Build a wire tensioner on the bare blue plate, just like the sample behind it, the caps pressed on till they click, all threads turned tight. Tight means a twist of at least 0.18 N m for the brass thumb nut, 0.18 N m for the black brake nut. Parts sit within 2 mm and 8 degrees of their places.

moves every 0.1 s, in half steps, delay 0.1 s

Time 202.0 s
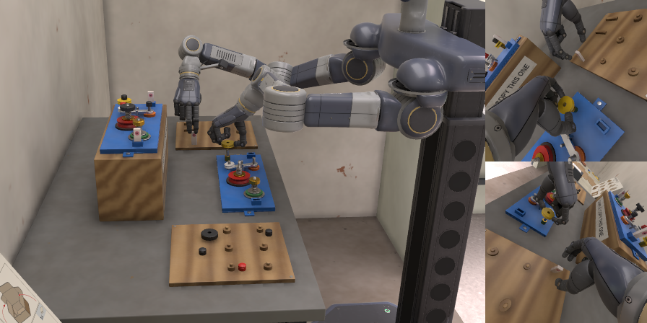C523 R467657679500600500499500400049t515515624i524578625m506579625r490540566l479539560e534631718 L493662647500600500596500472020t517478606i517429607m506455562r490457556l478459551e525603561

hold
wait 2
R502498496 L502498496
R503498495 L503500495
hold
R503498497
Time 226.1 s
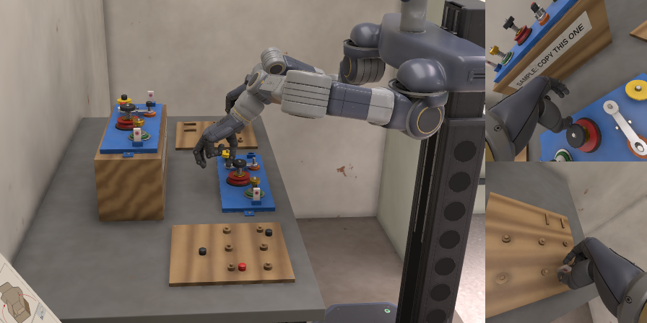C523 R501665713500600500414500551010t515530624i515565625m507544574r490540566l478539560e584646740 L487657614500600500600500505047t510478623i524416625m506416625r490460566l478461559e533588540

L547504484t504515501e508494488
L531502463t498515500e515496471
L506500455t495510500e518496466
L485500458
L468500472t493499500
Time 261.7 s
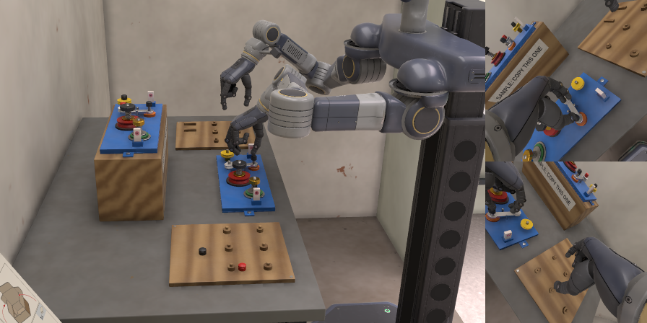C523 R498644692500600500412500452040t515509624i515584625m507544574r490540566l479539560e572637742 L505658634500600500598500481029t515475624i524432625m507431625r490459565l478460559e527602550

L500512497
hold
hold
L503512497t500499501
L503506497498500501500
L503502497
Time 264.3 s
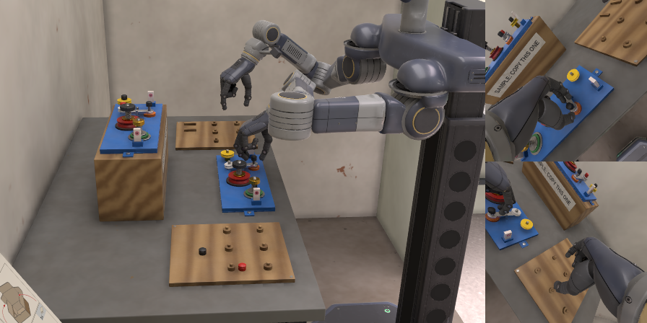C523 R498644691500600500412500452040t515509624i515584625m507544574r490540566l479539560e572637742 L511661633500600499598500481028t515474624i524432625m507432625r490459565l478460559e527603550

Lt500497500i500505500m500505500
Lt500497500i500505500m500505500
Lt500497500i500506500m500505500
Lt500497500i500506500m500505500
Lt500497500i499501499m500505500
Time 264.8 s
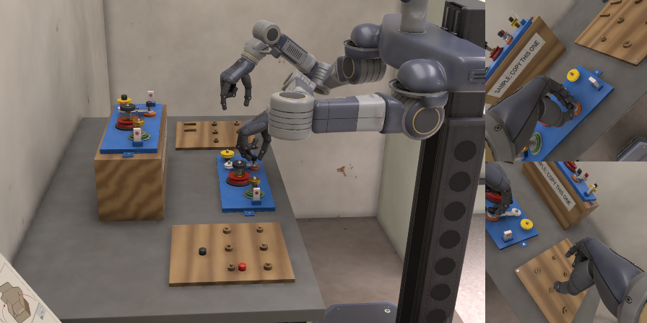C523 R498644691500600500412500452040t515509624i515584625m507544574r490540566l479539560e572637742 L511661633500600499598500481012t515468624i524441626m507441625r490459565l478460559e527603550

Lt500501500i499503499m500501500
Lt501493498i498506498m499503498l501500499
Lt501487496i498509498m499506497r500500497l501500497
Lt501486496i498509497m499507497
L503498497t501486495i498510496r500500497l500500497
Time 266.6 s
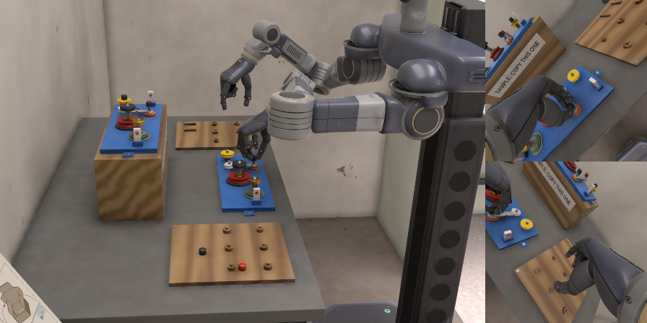C523 R498644691500600500412500452040t515509624i515584625m507544574r490540566l479539560e572637742 L511661633500600499598500481008t515466624i524443626m506445625r490458557l478458551e527603550

L504492499t500503500i500497500m500497500
L503488497t500504500i500496500m500495500
L502478496t500507500i500491499m500491500r499501502l500500501
L500462482t500504500m500492500r499501504l501502503e508476485
L500450466i499496499l501502505e516468463
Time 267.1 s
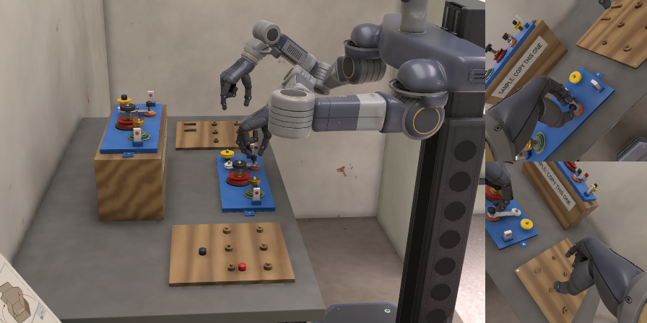C523 R498644692500600500412500452040t515509624i515584625m507544574r490540566l479539560e572637742 L511658633500600499598500481015t515470624i524439626m506441625r491458557l478459551e527602549

L499458446500504500500r500503504l500501503
L496474430500512500500r500502504l500500502
L497488437500522500500m500499500l500500502
L499498446502530499500e548514420
L497500432500534500500r500499502l501500502e566520407
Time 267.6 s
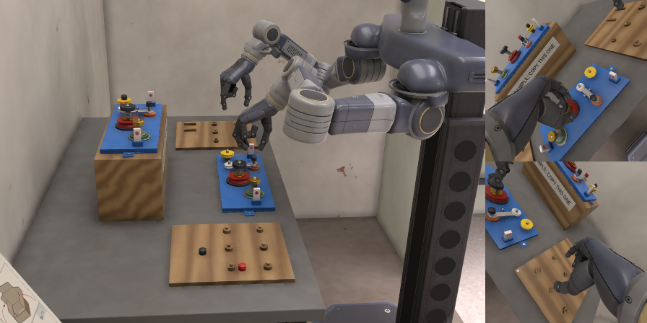C523 R498644691500600500412500452040t515509624i515584625m507544574r490540566l479539560e572637742 L510648618500600499596500472025t515473624i523433625m506434625r490461564l478461557e535598532

L495498407500534500500e589530395
L494498395500532500500l500500502e602536403
L493498393500532500500e604538419
L493500393500532500500l500500501e602538435
L492500394500532500500e592540454
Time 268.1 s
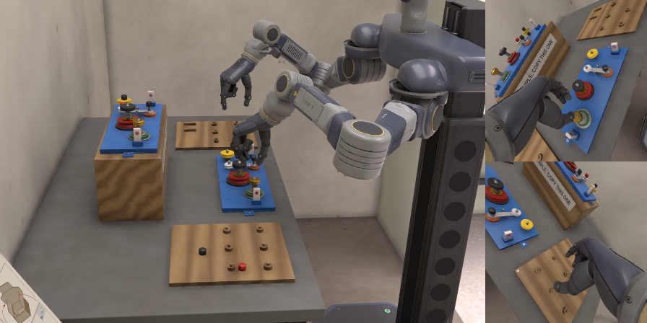C523 R498644691500600500412500452040t515509624i515584625m507544574r490540566l479539560e572637742 L508648594500600499582500443025t515473624i523433625m506433625r490460566l478461559e559606507

L493500396500532500500e576544469
Re501494502 L493500396500532500500e563538481
L494500395500534500500e545530491
L493498393498534501500e529524497
L494500395497532500500e519516497
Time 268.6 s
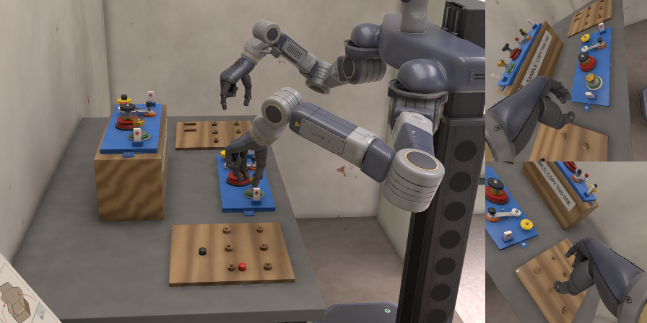C523 R498643691500600500412500452040t515509624i515584625m507544574r490540566l479539560e572636742 L506648565500600501562500421025t515473624i523433625m506433625r490460566l478461560e580617498

L493500396497532500500e503506500
L493500396500534500500e491502502
L493500396500534500500e480496504
L494500400497532500500e473486505
L493498409497532500500e464480507
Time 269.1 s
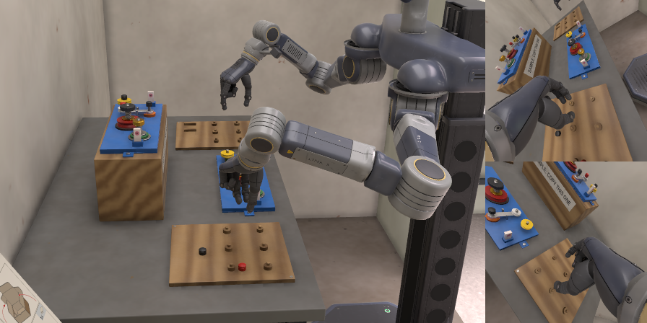C523 R498644691500600500412500452040t515509624i515584625m507544574r490540566l479539560e572636742 L503648536500600501535501406025t515473624i523433625m506433625r490460566l478461560e582619498

L495498436498534501500e462480508
L496500461498532501500
L498506460497522500500
L498516449
L498530449
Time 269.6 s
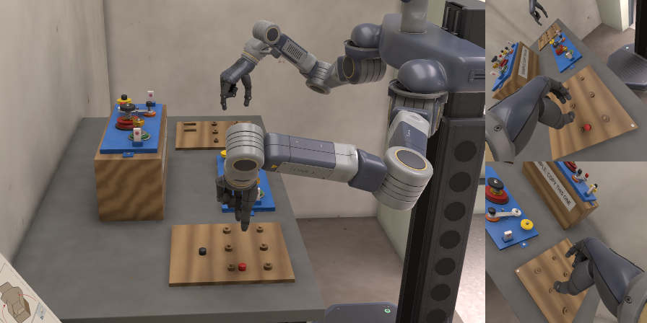C523 R498644691500600500412500452040t515509624i515584625m507544574r490540566l479539560e572636742 L502649518500600501507501400025t515473624i523433625m506433625r490460566l478461560e573615500

L498544457
L498546476
L501540492e496508501
L503522500e499500498
Le500502500
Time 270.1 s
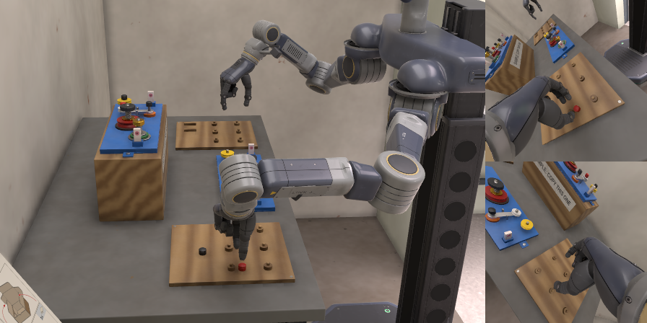C523 R498644691500600500412500452040t515509624i515584625m507544574r490540566l479539560e572636742 L501659509500600501507501400025t515473624i523433625m506433625r490460566l478461560e571618501

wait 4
L501498502
hold
hold
L503502503500496500500
L503508503500492500500
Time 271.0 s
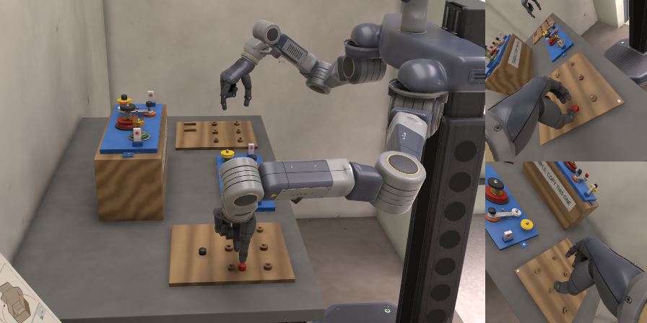C523 R498644691500600500412500452040t515509624i515584625m507544574r490540566l479539560e572636742 L501661509500600500507500400025t515473624i523433625m506433625r490460566l478461560e572618501

L501518502500490500500
L501524502499490498500
L501526502
L503526503500498500500
L501516502
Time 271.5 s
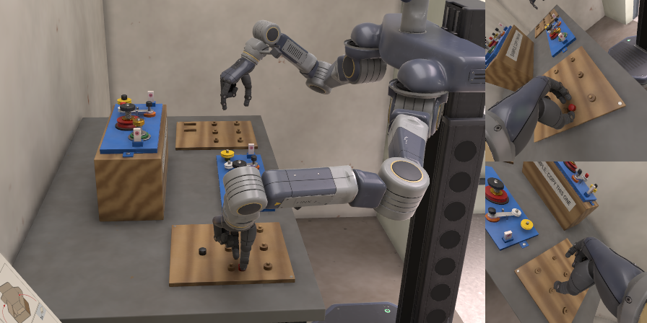C523 R498644691500600500412500452040t515509624i515584625m507544574r490540566l479539560e572636742 L501666509501600500514500401025t515473624i523433625m506433625r490460566l478461560e574622501

hold
hold
Lt500497500i500503500m500503500
Lt500496500i500504500m500504500
Lt500496500m500504500
Lt500496500i500504500m500504500
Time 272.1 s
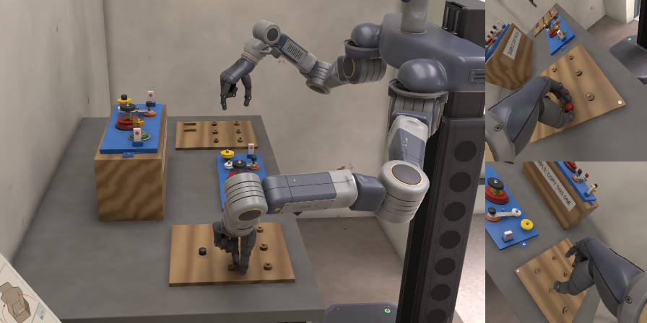C523 R498644691500600500412500452040t515509624i515584625m507544574r490540566l479539560e572636742 L501668509501600500515500401020t515471624i523436625m506435625r490460566l478461560e574623501

Lt500497500i500504500m500504500
Lt500497500i500504500m500504500
Lt500497500i500504500m500504500
Lt500501500i500501500m500504500
Lt501500500m501500500
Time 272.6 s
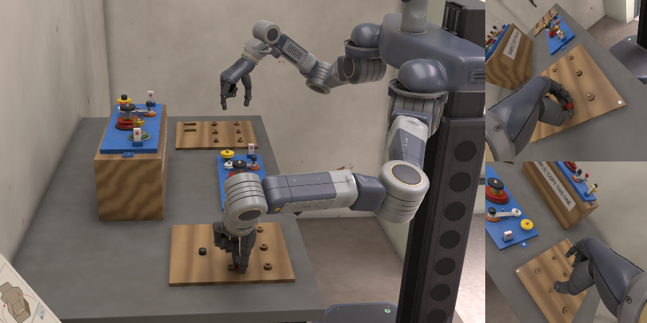C523 R498644691500600500412500452040t515509624i515584625m507544574r490540566l479539560e572636742 L501668509501600500515500401011t515467624i524441625m506441625r490460566l478461560e574623501

Lt501494498i500502499m500501499l500500499
Lt501488497i499504499m500503498r500500497l501500497
Lt500490498
L503496500i499505499r500500497l501499497
L503486500i499506498r500500497l501500498
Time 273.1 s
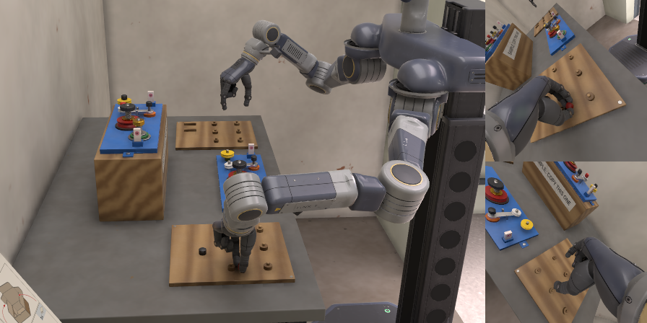C523 R498644691500600500412500452040t515509624i515584625m507544574r490540566l479539560e572636742 L501668509501600500515500401009t515465624i524441626m507442625r490460563l479461557e574623501

L501474502t501492497m499504498l500500498
L502458506r500500497l500500498
L502444514t501491497l500500498e499472496
L500436540r500499497l500499498e499472496
L498438565500498500500l500499498e500480497
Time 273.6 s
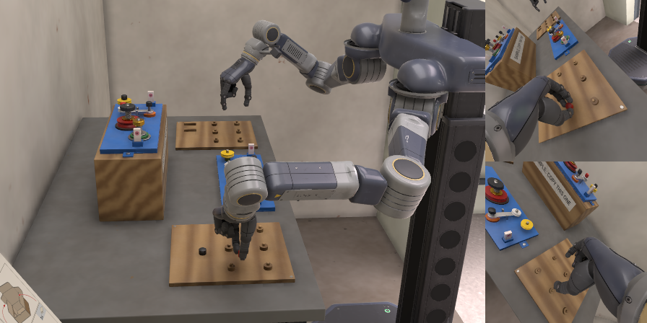C523 R498644691500600500412500452040t515509624i515584625m507544574r490540566l479539560e572636742 L501659511500600500515500401008t515465624i524441625m506442625r490460559l479460554e574619501

L497460574499488498500t501490497e506496498
L497484574499480496500i499506498m500504499r500499499l500499499e509504498
L495496583500478497500t502489497l500499499e504506499
L493498597500480497500i499507498m500505498r500499499e497508503
L494500605500482497500t502488497r499499499e487510506
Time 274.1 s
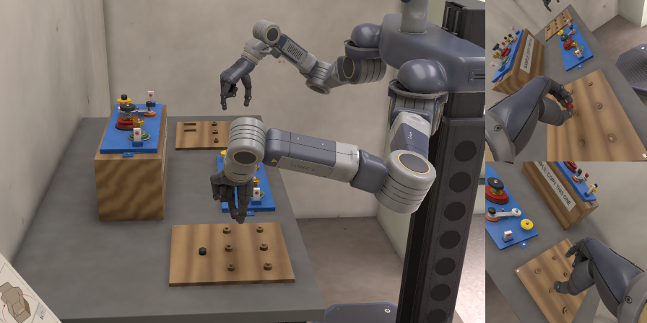C523 R498644691500600500412500452040t515509624i515584625m507544574r490540566l479539560e572636742 L500651531503600499527498404008t514465624i524442625m506442625r490459557l478459551e575617500

L496500606500484497500r499499499e478502508
L496498606500484497500e474496509
L494498605500482497500e468490512
L494500605500482497500
L494498605500482497500
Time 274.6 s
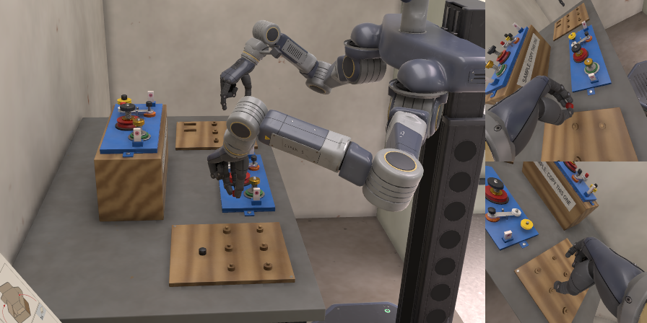C523 R498644691500600500412500452040t515509624i515584625m507544574r490540566l479539560e572636742 L498651557506600499541496409008t515464624i524441626m506443625r490458556l478458551e569617502

L496498603500482497500e448480526
L496498603500482500500e447476530
L494498605500482500500e443474535
L494500605500482497500
L496500603500482497500
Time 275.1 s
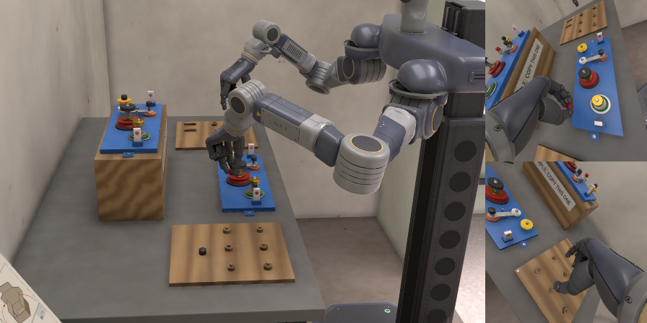C523 R498644691500600500412500452040t515509624i515584625m507544574r490540566l479539560e572636742 L496651589509600499557494418008t515464624i524441626m506443625r490458556l478458551e555611510

L495498602500482497500e439472557
L496498598500480497500
L495498590500480497500
L497502576500482497500
L498506562499486498500e467484551
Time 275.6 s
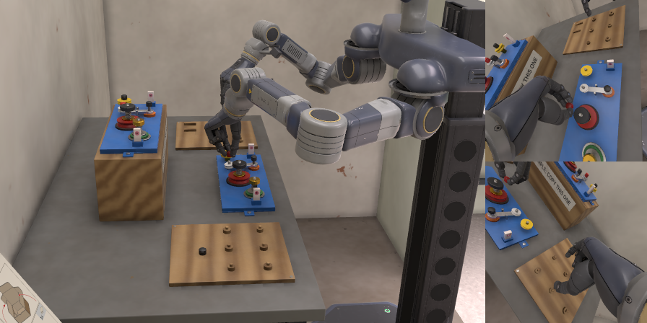C523 R498644691500600500412500452040t515509624i515584625m507544574r490540566l479539560e572636742 L494651617513599500570491429008t515464624i524441626m506443625r490458556l478458551e538604526

L498518554500492500500
L499528551
L500534531
L502534512
L501522502t502489496i498508497r500499500
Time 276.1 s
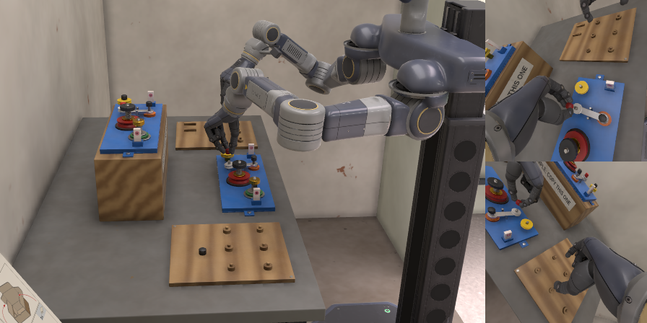C523 R498644692500600500412500452040t515509624i515584625m507544574r490540566l479539560e572636742 L493657632514599501575490434008t515464624i524441626m506443625r490458556l478458551e531605539

hold
hold
L503498497
hold
L502502496
L503504495
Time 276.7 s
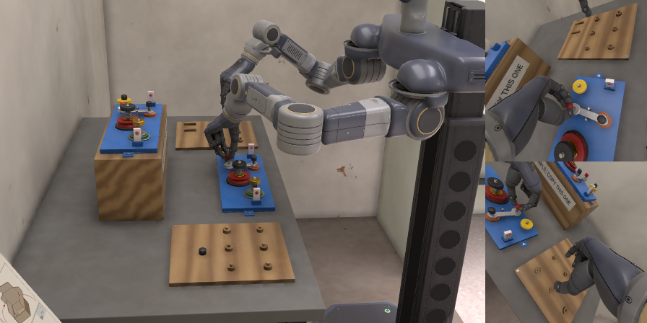C523 R498644692500600500412500452040t515509624i515584625m507544574r490540566l479539560e572636742 L493660632513599501575491434008t515465624i524442625m506443625r490457556l478458551e531607539

L505506496
L503506497
L503510497
L503512497e500500500
L503510497
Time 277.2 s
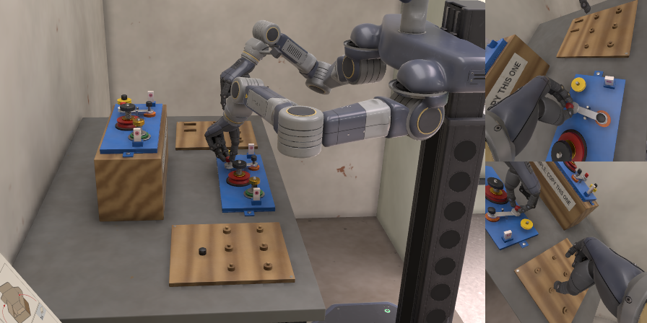C523 R498644692500600500412500452040t515509624i515584625m507544574r490540566l479539560e572636742 L494662631514599501575491434008t515465624i524442625m506443625r490457556l478458551e531608538

L503506497
L503502497
hold
hold
Lt501494499i499504499m500502500
Lt499500500i500501500m500501500
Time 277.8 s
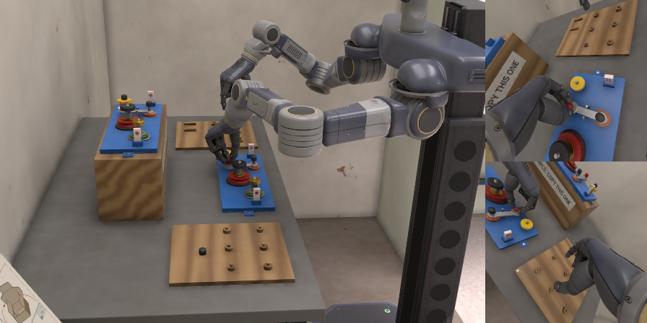C523 R498644692500600500412500452040t515509624i515584625m507544574r490540566l479539560e572636742 L494663631513599501575491434008t515465624i524442625m506443625r490457556l478458551e531608538

Lt500501500i500498500m500499500
Lt500502500i500497500m500497500
Lt500503500i500496500m500496500
Lt500508500i500492500m500491500r500501502l500501501
Lr500500504l500501503
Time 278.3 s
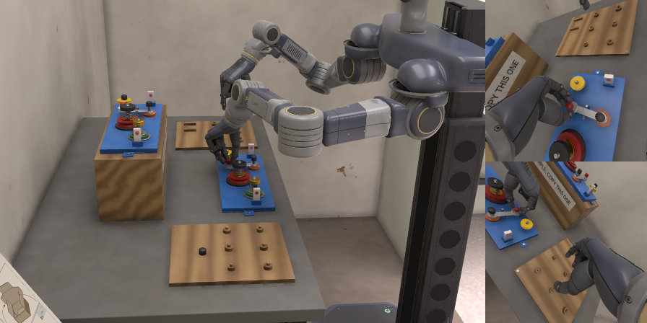C523 R498644691500600500412500452040t515509624i515584625m507544574r490540566l479539560e572636742 L494663631514599501575490434014t514468624i524438626m506440625r490457556l478458551e531608538

Lr500501503l500501503
Lr500502506l501502506
Lt501500500
L502496499r500501505l500500503
L500490497m501499500r500500502l500500502
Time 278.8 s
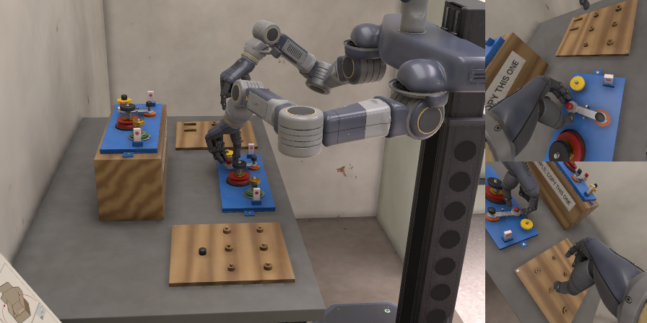C523 R498644691500600500412500452040t515509624i515584625m507544574r490540566l479539560e572636742 L494663631514599501575490434028t514475624i524432625m506432625r490459562l478461556e531608538

L499484498r500500502
L496482501l501500501
L489486509
L482492516
L481500518
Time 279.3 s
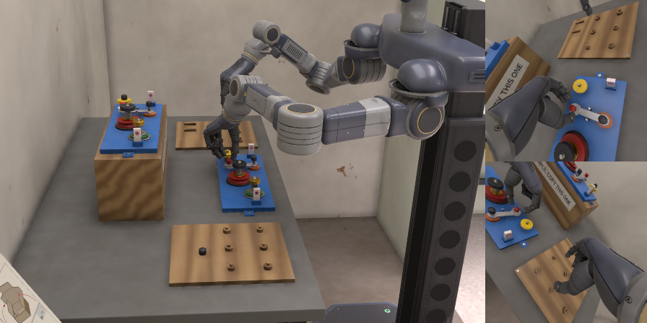C523 R498644691500600500412500452040t515509624i515584625m507544574r490540566l479539560e572636742 L492660632514599501575491434028t515475624i524432625m507432625r490460566l479461559e531606539

L486504514
L494508508
L500510500
L504510499
L504514499
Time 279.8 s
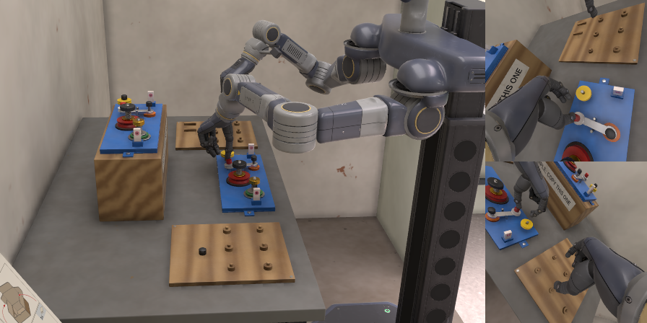C523 R498644691500600500412500452040t515509624i515584625m507544574r490540566l479539560e572636742 L489661636514599501575491434029t515475624i524432625m507431625r490460566l479461559e529608544

L503516497
hold
Lt499499500
L506514498
L506512498
L504508499
